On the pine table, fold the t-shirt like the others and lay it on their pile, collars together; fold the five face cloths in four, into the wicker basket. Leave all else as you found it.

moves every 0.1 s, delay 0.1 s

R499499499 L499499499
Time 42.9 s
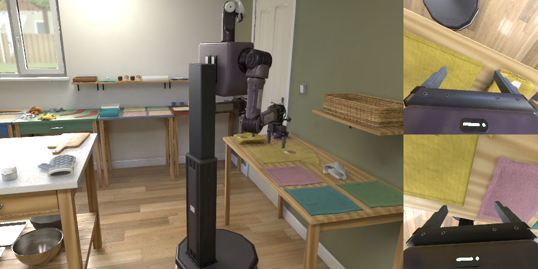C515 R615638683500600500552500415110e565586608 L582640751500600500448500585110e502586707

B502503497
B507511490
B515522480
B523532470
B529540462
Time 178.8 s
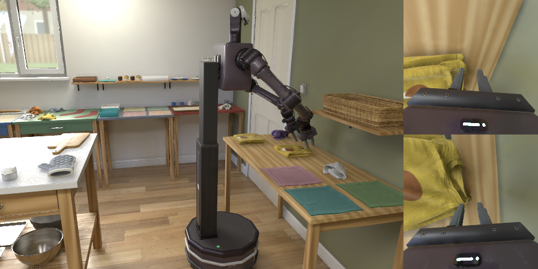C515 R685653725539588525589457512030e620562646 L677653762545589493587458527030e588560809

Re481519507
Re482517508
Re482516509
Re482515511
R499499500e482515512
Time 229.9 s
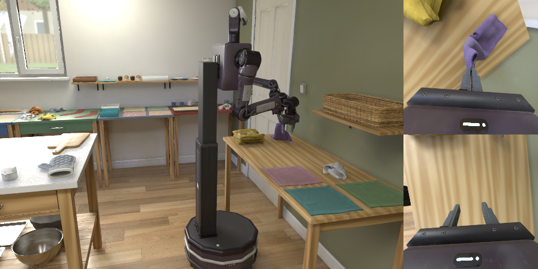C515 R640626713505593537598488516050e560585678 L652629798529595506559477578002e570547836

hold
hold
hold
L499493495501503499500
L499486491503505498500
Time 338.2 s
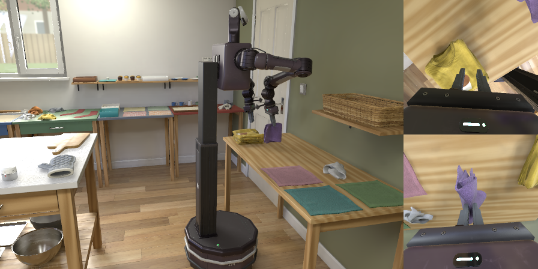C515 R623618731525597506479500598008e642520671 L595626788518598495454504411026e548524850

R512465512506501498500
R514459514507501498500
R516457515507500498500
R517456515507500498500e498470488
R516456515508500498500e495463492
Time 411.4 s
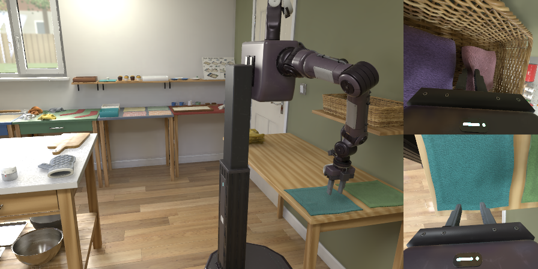C515 R648649547497599514598500520042e628522494 L716576624537577449516440421023e640500712

hold
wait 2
L497497504
L494494509
L491489513
L490486516
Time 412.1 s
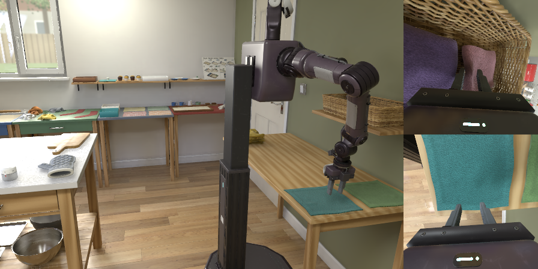C515 R648649547497599514598500520042e628522494 L715574626538577449516440422028e639499713

L491483513501500500500
L493481508502500501500
L495480504504500501500
L496478502505500501500
L495476502505500501500
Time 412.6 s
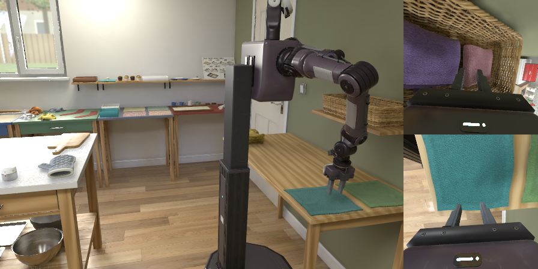C515 R648649547497599514598500520042e628522494 L712564631537580452517444419028e634494717

L496475503506499500500
L496475503505499500500
L497475502504500501500e499481489
L498480502504500501500
L498487501
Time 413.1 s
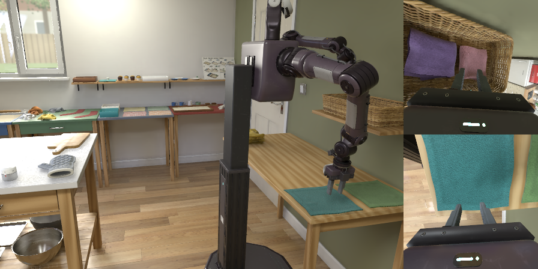C515 R648649547497599514598500520042e628522494 L711551632536584460518452414028e633484714

L499493500501500500500
hold
hold
hold
L489496502500498501514
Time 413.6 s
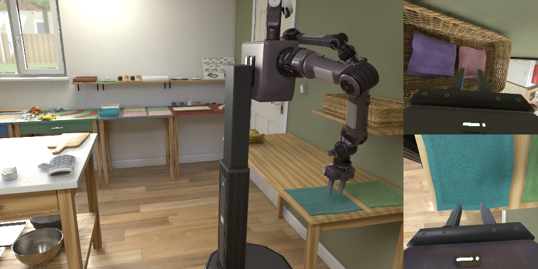C515 R648649547497599514598500520042e628522494 L711549631536585462519453414028e633481712

L479492503501496503500
L467488503501493505500
L457487503501491507500
L453489503502489508500
L453493503502488509500e491488502
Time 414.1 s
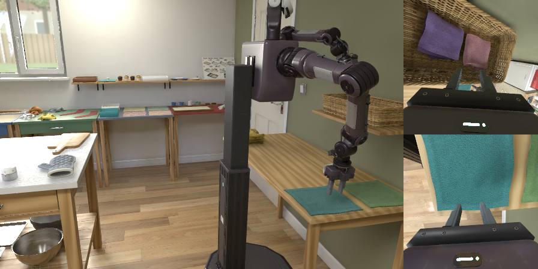C515 R648649547497599514598500520042e628522494 L696544633533589467533457416042e629478715

L456496500502488509500
L460499498501488509500
L464505496500486508500
L466511495499484507500
L467519494499483507500
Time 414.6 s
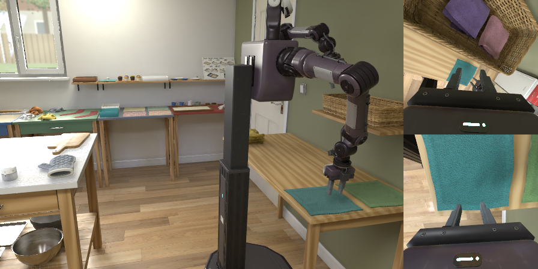C515 R648649547497599514598500520042e628522494 L674544631526594477559465427042e625474716

L469526494499482507500e510506493
L471531493498483507500e512508491
L473534493498483507500
L477536494498483507500
L480536495498483506500
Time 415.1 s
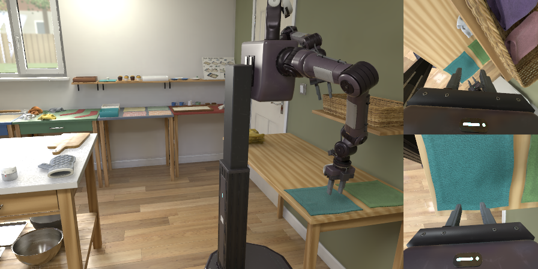C515 R648649547497599514598500520042e628522494 L659561627520596482583473452042e631478712

L483536494498484505500
L486537492497486505500
L489538489496488505500e515523487
L491540487496488504500
L493542485497488504500
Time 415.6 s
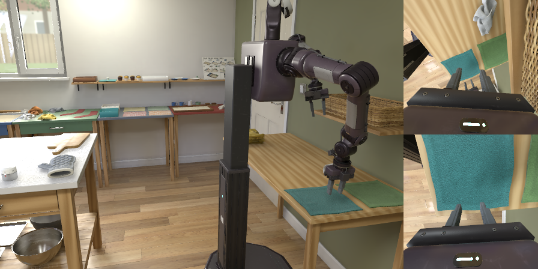C515 R648649547497599514598500520042e628522494 L652582622516597482596480478042e640489706

L494544484497488504500
L494545483496488504500
L494544483496488503500e510534482
L493544483496489503500e507532482
L492543483496490504500
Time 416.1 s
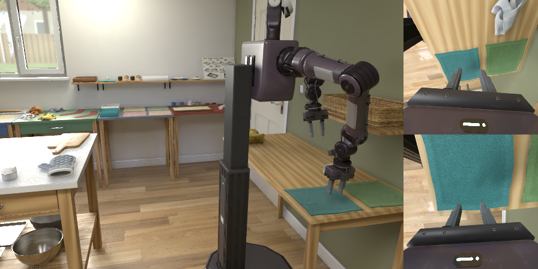C515 R648649547497599514598500520042e628521494 L649607613513597479599487501042e648507696

L492541483497492503500
L491540483497495502500
L490541483497497502500
L490540482497497502500e497529482
L490540482497497503500e495528480
